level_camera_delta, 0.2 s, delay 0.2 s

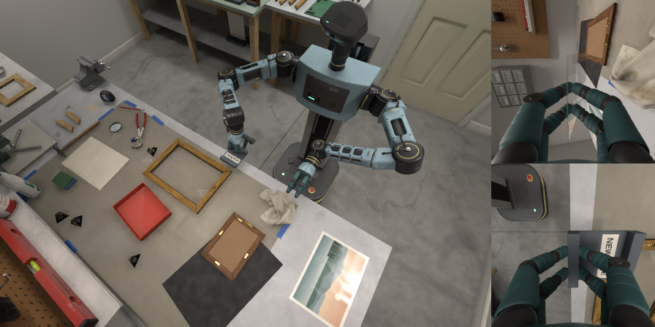R -82 933 631, 0 100 0, -57 0 -82, 9, tips 19 -12 129, 19 13 130, -19 13 130, -19 -12 129. L 139 893 382, -57 17 -80, 10 99 14, 0, tips 19 5 129, 19 -6 130, -19 -7 130, -19 4 129. Base. Camera 1047, -5 86 50, 100 6 0

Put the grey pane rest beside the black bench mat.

R501500499500500500491t500524486i500462472m500463474r500535475 L501500500500500500500t500484493i500541457m500541458r500474484 B434589498
